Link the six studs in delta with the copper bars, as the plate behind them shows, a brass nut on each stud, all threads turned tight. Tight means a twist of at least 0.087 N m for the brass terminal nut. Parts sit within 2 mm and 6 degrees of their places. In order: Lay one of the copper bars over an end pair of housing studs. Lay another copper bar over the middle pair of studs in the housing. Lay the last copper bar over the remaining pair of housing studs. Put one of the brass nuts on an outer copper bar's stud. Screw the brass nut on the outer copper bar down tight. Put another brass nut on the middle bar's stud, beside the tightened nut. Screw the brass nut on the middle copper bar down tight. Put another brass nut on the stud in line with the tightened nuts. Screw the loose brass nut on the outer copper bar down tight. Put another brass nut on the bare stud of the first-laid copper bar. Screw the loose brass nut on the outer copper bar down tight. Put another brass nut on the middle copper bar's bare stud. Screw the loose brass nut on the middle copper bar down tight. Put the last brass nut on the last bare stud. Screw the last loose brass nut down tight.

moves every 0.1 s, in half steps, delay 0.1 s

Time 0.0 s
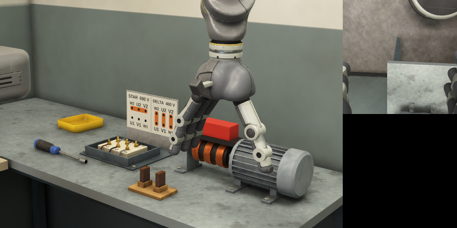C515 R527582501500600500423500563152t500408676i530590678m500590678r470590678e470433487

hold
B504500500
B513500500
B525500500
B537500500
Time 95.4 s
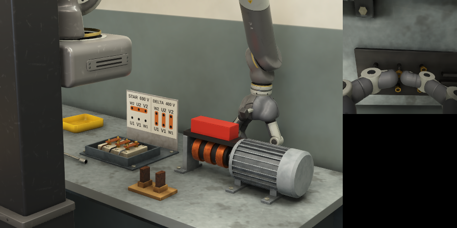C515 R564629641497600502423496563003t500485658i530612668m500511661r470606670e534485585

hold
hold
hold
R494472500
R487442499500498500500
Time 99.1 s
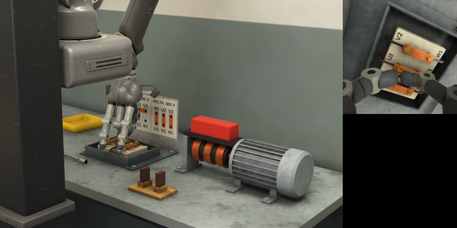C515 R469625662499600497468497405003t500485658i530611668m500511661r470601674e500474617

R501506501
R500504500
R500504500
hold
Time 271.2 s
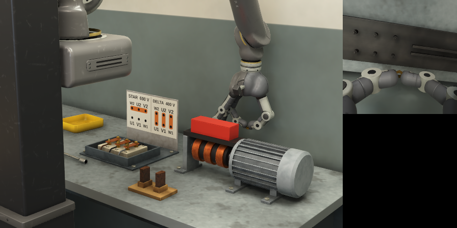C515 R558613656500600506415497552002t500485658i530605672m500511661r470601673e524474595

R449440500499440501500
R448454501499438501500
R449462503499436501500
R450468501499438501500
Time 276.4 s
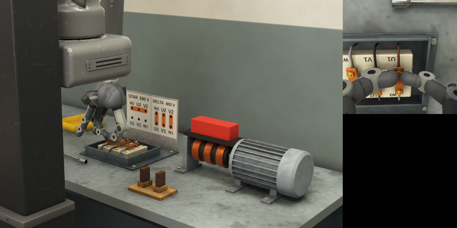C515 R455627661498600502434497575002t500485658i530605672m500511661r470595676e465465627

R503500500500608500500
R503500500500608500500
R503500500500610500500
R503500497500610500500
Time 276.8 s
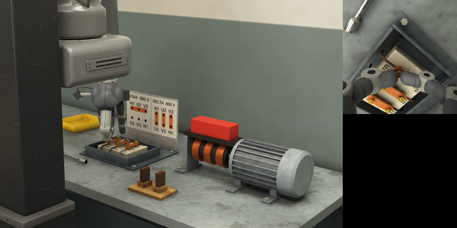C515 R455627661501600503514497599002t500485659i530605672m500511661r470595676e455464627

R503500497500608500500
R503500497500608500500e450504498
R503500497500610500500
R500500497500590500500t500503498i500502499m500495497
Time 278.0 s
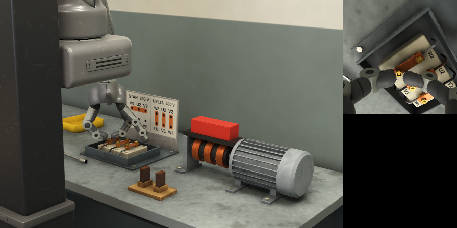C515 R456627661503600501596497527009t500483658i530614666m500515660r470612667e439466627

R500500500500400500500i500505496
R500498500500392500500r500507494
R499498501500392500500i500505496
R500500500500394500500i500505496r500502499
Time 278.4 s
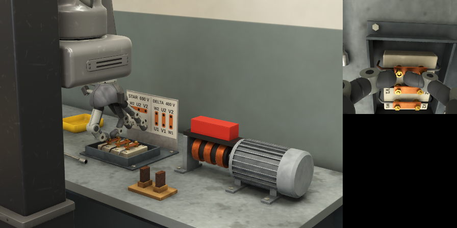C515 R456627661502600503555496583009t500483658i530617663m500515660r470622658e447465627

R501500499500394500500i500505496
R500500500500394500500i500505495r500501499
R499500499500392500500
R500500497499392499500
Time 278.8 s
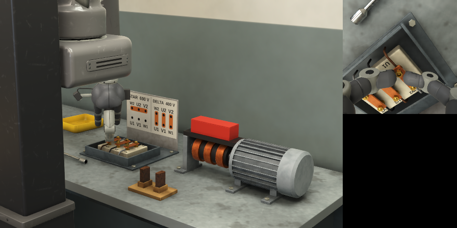C515 R456627661499600504475496597009t500483658i530623659m500515660r470624657e456464627

R501500499499394499500r500501500
R501500501500394500500
R501500501500394500500
R500500500500394500500
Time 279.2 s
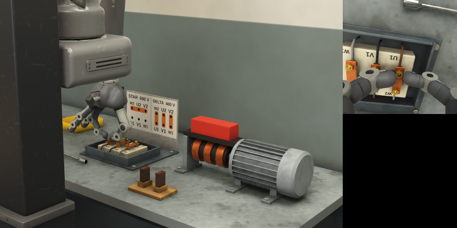C515 R455627661498600502411497545009t500483658i530624657m500515660r470625656e466465626

R500500500500392500500
R500500500500392500500e539512495
R501500499500394500500
R500500500499394499500
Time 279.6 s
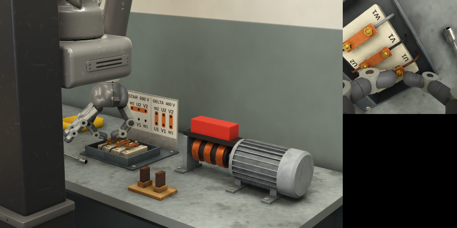C515 R455627661497600499407497464009t500483658i530624657m500515660r470625657e476468625

R500500500499392499500
R500500500500392500500
R500500500500410500500t500505500m500495500
R500500500500440500500
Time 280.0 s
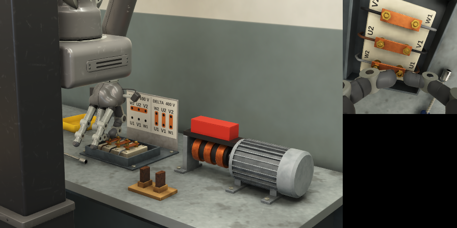C515 R456627661499600497463497407009t500483658i530624657m500515660r470625657e484471624

R500500500500492500500m500495500
R501500499500554500500t500499500m500499500
R499500499500594500500t500501498i500499502m500496497r500499501
R499500499500606500500t500503497i500495504m500493496r500495504
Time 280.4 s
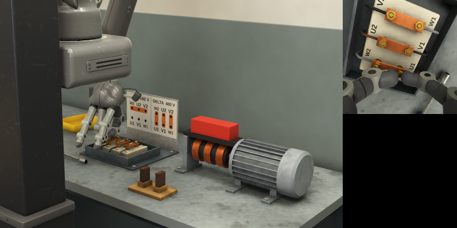C515 R456627661499600497453497412003t500485658i530624657m500512661r470625657e484471624

R500500500501608501500t500506496i500493506m500491495r500492507
R500500500501608501500i500492506m500492495r500493506
R500500500500608500500t500506497i500492506m500491495r500492506
R500500500500608500500i500492506r500492506
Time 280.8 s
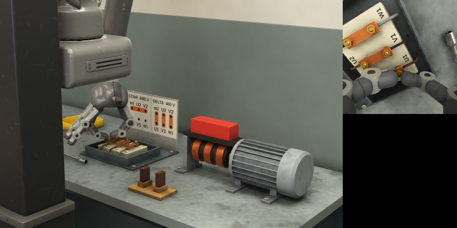C515 R455627661497600500403497477003t500485658i530617663m500512660r470618663e477468625

R500500500500608500500i500492505r500492506
R500500500499608501500i500492505r500492505
R500500500499608501500i500492505r500495503
R500500500500608500500i500492505
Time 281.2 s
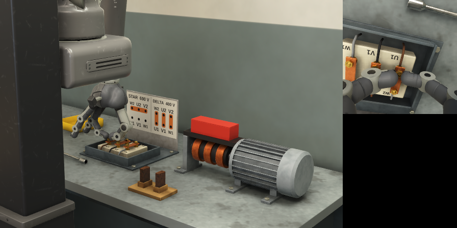C515 R455627661497600502425497566003t500485658i530606670m500512660r470606671e466465626

R500500500500606500500i500492504r500496502
R500500500500606500500i500492504r500495503
R500500500500606500500
R500500500500608500500i500496502r500496502
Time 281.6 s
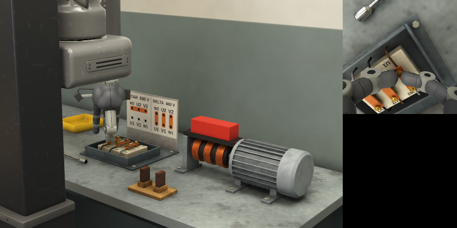C515 R456627661499600503488497599003t500485658i530597675m500512660r470603673e458465627

R500500500500608500500
R500500500500608500500
R500500500500606500500r500498501
R500500500500606500500
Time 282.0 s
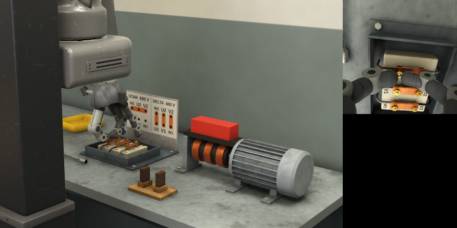C515 R456627661502600502567497574003t500485658i530595676m500512660r470599675e449465627

R500500500500594500500t500503498m500495497r500499500
R500500500500564500500t500501500m500499500r500501500
R500500500501534499500t500498500m500501500
R500500500501512499500t500497500m500503500
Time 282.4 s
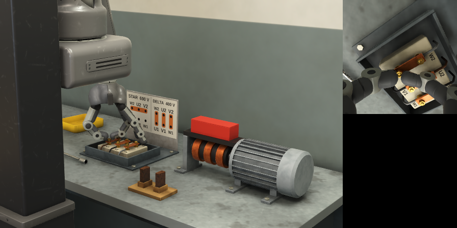C515 R456627661503600501597497522004t500485658i530595676m500512660r470599675e441466627

hold
Rt500499500i500514493r500510494
Ri500520489r500516489
R499500499500478500500i500522486
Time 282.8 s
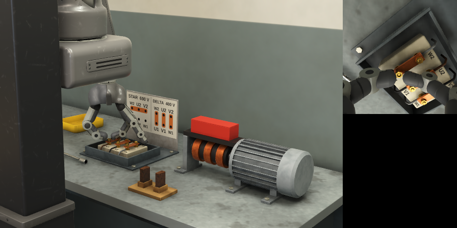C515 R456627661503600501598497520009t500483658i530602673m500514660r470605672e439466627

R500500500500434500500i500514490r500512491
R503498500500402500500i500510492r500511491
R501498499500392500500i500506495
R500500500500390500500i500504496r500505496
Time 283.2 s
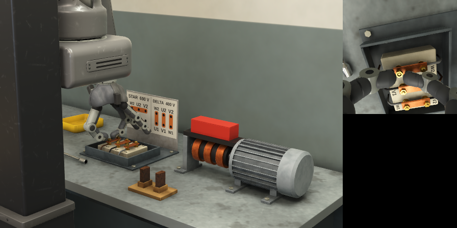C515 R456627661502600503573496569009t500483658i530621660m500515660r470621660e445465627

R500500500499390499500r500503498
R500500500499392499500
R500500500500392500500i500501499
R500500500500392500500
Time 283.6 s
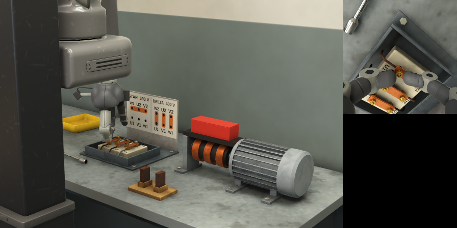C515 R456627661500600503495497600009t500483658i530624657m500515660r470625657e454464627

R501500499500392500500
R501500499500392500500
R500500500499392499500
R500500500499392499500e540508498
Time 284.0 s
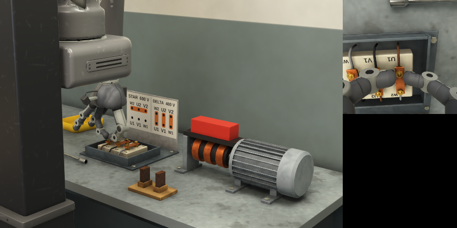C515 R456627661498600502422497562009t500483658i530624657m500515660r470625657e465465626

R500500500500392500500
R500500500500392500500
R501500499500392500500
R500500500500406500500t500505500m500495500
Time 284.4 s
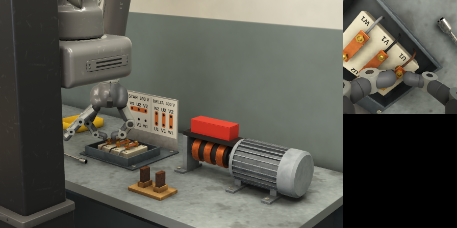C515 R455627661497600500402497482009t500483658i530624657m500515660r470625657e474467626

R500500500500434500500
R499500499500486500500t500505500m500495500
R500500500500554500500t500500499m500499499
R499500499499596501500t500501498i500499501m500496497r500499501
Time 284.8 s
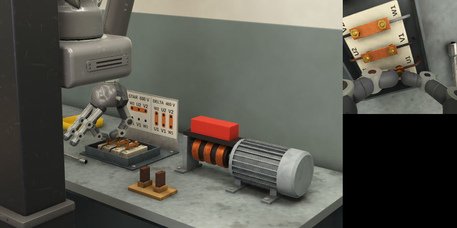C515 R456627661497600499411497454002t500486659i530624657m500512661r470625657e480469625

R500500500499610501500t500503497i500495504m500493495r500495504
R500500500500610500500t500506496i500493506m500491495r500491507
R500500500500610500500i500492506r500492506
R500500500500610500500i500492506r500492506
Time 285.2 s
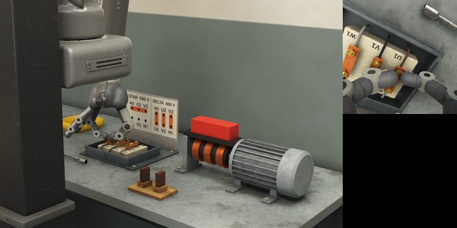C515 R455627661497600501407497536003t500485658i530619661m500511660r470618662e471467626

R500498500500608500500i500492506r500492505
R500498500500608500500i500492505r500492505
R501500499500610500500i500492505r500492505
R501500499500610500500i500492505r500492505
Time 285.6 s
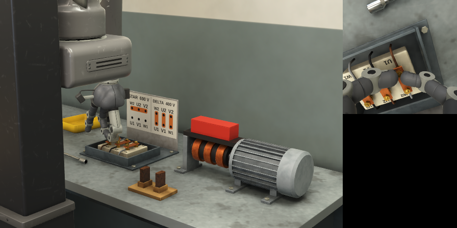C515 R456627661499600503466497594003t500485658i530609668m500511660r470609669e461465627

R501500499500608500500i500492504r500492505
R501500499500608500500i500492504r500491504
R501500499500608500500i500493504r500493503
R500500497500608500500
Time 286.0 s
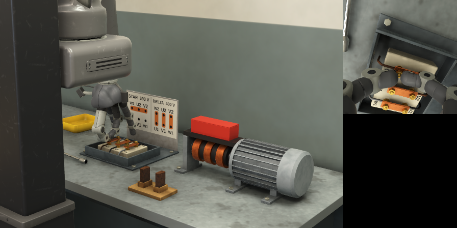C515 R456627661501600503549497587003t500485658i530600673m500511660r470598675e452465627

R499498499500608500500i500496502r500498501
R500498500500594500500t500503498i500499500m500495497r500499501
R500500500500564500500t500501500i500502499m500499500r500501500
R500500500500536500500t500498500m500501500
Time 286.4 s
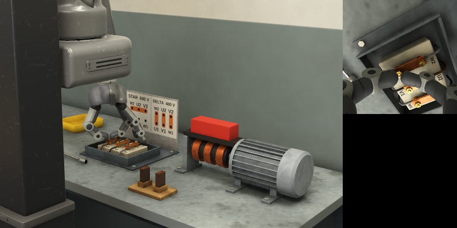C515 R456627661503600501595497530003t500485658i530596675m500511660r470596676e442466628

Rt500497500m500503500
Rt500497500
Rt500499500i500512493m500503500r500513493
Ri500516490r500517490
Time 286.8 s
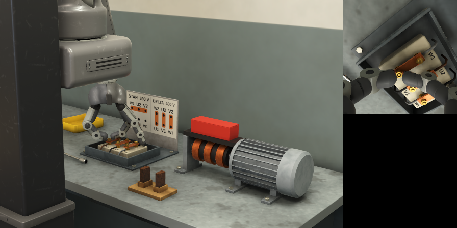C515 R456627661503600501598497520008t500483658i530599674m500514660r470597675e440466628

R499500499500478500500i500516490r500521486
R499500499500434500500i500513491r500516489
R501498499500402500500i500509493r500511492
R501498501500392500500i500508494
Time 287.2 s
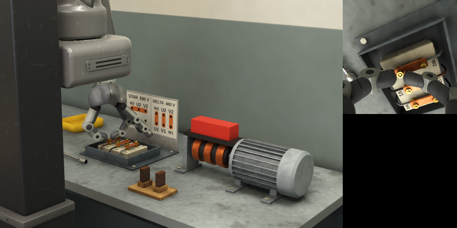C515 R456627661503600501586497552009t500483658i530618662m500515660r470621660e443466628

R501500501500392500500r500502498
R500500500500392500500i500503498
R500498500500392500500r500502498
R500498500500392500500r500504496
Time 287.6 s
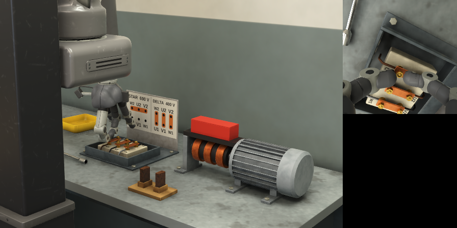C515 R456627661501600503518497598009t500483658i530625657m500515660r470622660e452465627

R499500499500392500500r500504496
R501502499500392500500
R501500499500392500500i500501499r500504496
R500500500500392500500
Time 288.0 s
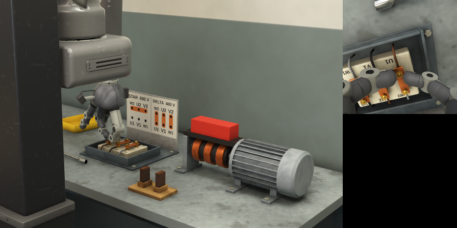C515 R455627661498600503429497571009t500483658i530624658m500515660r470622660e465465627

R500500500500392500500e541508496
R500500500500392500500
R500500500500392500500
R501500499500392500500i500502498
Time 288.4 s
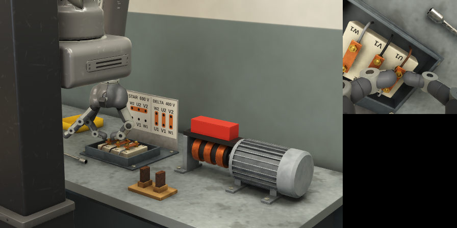C515 R455627661497600501400497504009t500483658i530623658m500515660r470622660e472467626

R501500499500392500500
R500500500500392500500
R500500500500394500500
R500500500500394500500
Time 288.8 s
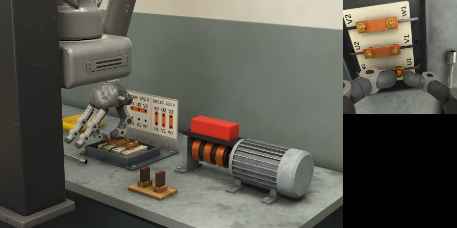C515 R455627661498600498431497428009t500483658i530623659m500515660r470622660e482470624

R500500500501406499500t500505500i500502498m500495500r500503497
R500500500501436499500
R500500500500480500500t500505500m500494500
R499500499499542501500t500500499m500499499
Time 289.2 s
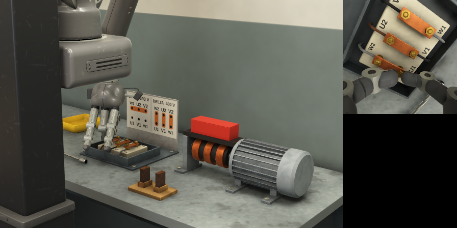C515 R456627661500600498483498401003t500486659i530622659m500512661r470621660e486472624

R499500499500590500500t500502498i500501499m500496497r500503498
R500500500500604500500t500504496i500498502m500493495r500499501
R500500500500604500500t500505496i500494505m500491495r500494505
R500500500500606500500i500492506r500492506
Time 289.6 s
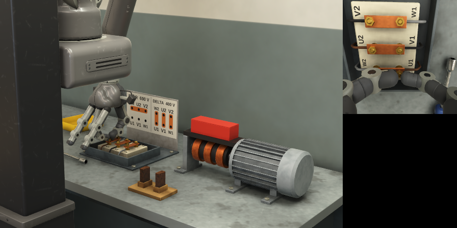C515 R455627661498600498427497432003t500485658i530620661m500511660r470621660e483471624

R500498500500610500500t500506497i500492506r500491507
R500498500500610500500i500494504r500493505
R500498500500608500500i500498501r500492505
R500500500500608500500
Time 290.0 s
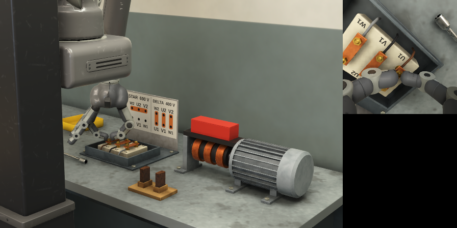C515 R455627661497600501401497510002t500485658i530607671m500511660r470611668e475468625

R500500500500608500500i500503498r500494503
R500500500500608500500r500494504
R501500499501608501500i500504497r500493504
R501500499501610501500
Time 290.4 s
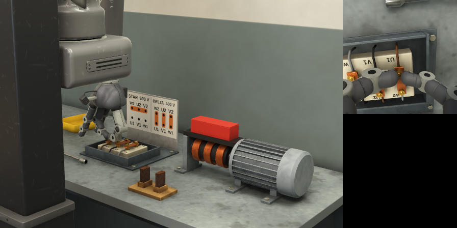C515 R456627661498600503442497581002t500486658i530605672m500511660r470603673e464465627

R500500500500610500500r500499500
R500500500500608500500r500499500
R500500500500608500500r500498501
R500500500499608501500
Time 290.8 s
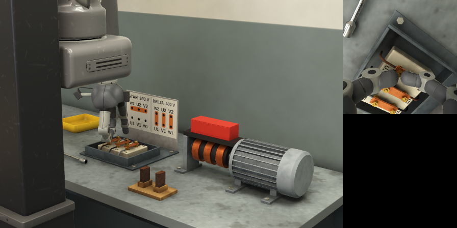C515 R456627661501600503523496597002t500486658i530602674m500511661r470599675e455465627

R501500499500608500500r500497501
R501500499500608500500
R500500500500602500500t500504497i500504497m500493496r500499500
R500500500500574500500t500501499i500501499m500498499r500502500
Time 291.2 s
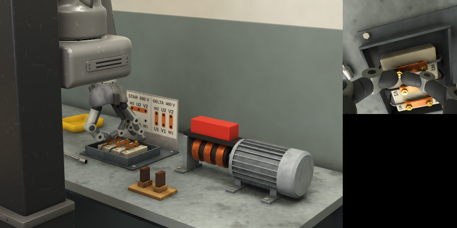C515 R456628661503600501592497539002t500486658i530601674m500511661r470596676e443466628

R500500500500542500500t500499500i500501500m500501500
R500500500501518499500t500497500m500503500r500501500
Rt500497500m500504500
Rt500498500i500509494r500509495
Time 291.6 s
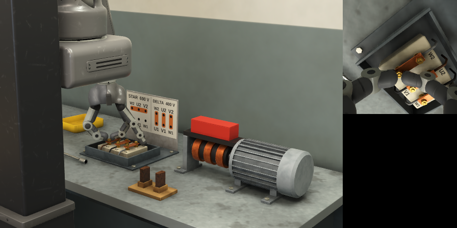C515 R456628661503600501598497519006t500484658i530601675m500513660r470598676e440466627

Ri500515489r500514492
R500500500500488500500i500516489r500514491
R499500499500448500500i500513490r500511492
R500498500500408500500i500509492r500510492
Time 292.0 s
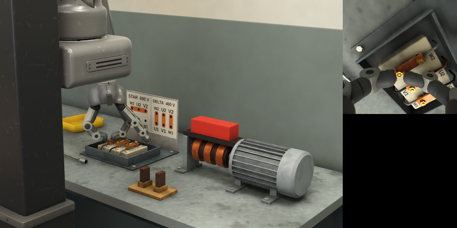C515 R456628661503600501596496529009t500483658i530616664m500515661r470611668e440466628

R500498500500392500500i500506495r500511491
R500500500500390500500r500508493
R500500500500392500500i500502498r500505496
R500500500499392499500r500503498
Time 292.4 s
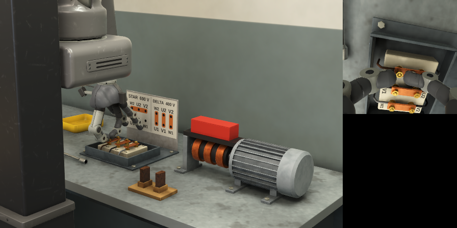C515 R456628661502600504543496590009t500483658i530624657m500515661r470623658e450465627

R501500499499390499500
R501500499499390501500
R501500499499392501500
R500500500500392500500
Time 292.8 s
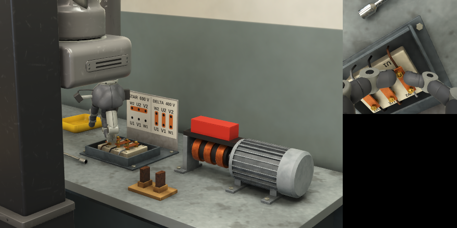C515 R456627661499600503460497591009t500483658i530624657m500515661r470624658e460465627

R499500499500392500500
R500500500500392500500e540506498
R503500500500392500500
R500500500500390500500
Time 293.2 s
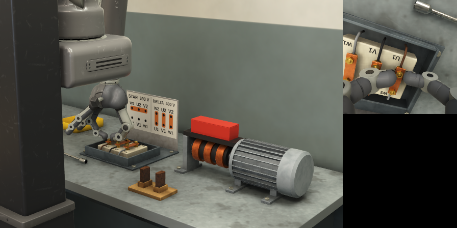C515 R455627661497600501405497530009t500483658i530624657m500515661r470624658e469466626

R500500500500390500500
R500498500500392500500
R500500500500394500500
R500500500500396500500
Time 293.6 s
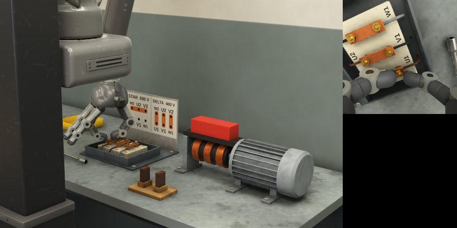C515 R455627661497600498415497448009t500483658i530624657m500515661r470624658e479469625

R500500500500398500500
R500500500500400500500t500504500m500496500
R501500499500424500500t500505500m500494500
R500500500500458500500t500505499
